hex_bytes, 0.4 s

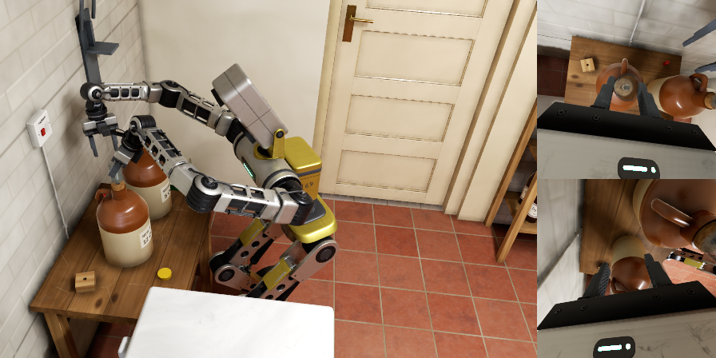R -517 1042 1439, 12 97 -21, 87 0 49, 60. L -436 990 1271, -52 85 9, 17 0 99, 38. Base. Camera 1984, 3 62 78, 100 -5 0

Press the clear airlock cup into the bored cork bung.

800800800800800800743773809911800800800BD8800800800
